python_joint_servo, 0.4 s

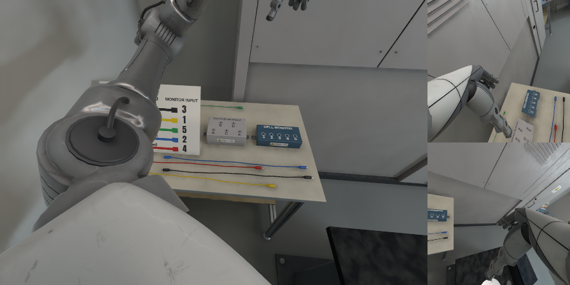R joints 94 62 -45 107 -100 103 -117, 544 -143 558, 0 0 -100, 100 0 0, 104, tips 9 -10 133, 25 112 135, 7 113 135, -11 113 131. L joints 66 61 -15 118 71 -115 52, 604 309 559, 0 0 -100, -100 0 0, 102, tips 9 10 133, 24 -113 135, 6 -105 135, -11 -110 132. Torso joints 862. Base. Head 46 51. Camera 110 55 706, 44 45 -77, 72 -70 0
right.servo_j([1.635, 1.078, -0.787, 1.875, -1.744, 1.804, -2.049])
right.gripper.move(0.104)
right.move_thumb(0.009, -0.010, 0.133)
right.move_index(0.025, 0.112, 0.135)
right.move_middle(0.007, 0.113, 0.135)
right.move_ring(-0.011, 0.113, 0.131)
left.servo_j([1.149, 1.061, -0.264, 2.057, 1.234, -2.005, 0.916])
left.gripper.move(0.102)
left.move_thumb(0.009, 0.010, 0.133)
left.move_index(0.024, -0.113, 0.135)
left.move_middle(0.006, -0.105, 0.135)
left.move_ring(-0.011, -0.110, 0.132)
torso.move(0.862)
base.move(0.000, 0.000, 0.000)
head.move(0.799, 0.882)

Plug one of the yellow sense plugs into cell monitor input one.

left.gripper.move(0.074)
left.move_index(0.017, -0.112, 0.135)
left.move_middle(0.006, -0.047, 0.085)
left.move_ring(-0.011, -0.043, 0.073)
base.move(0.000, 0.000, -0.001)
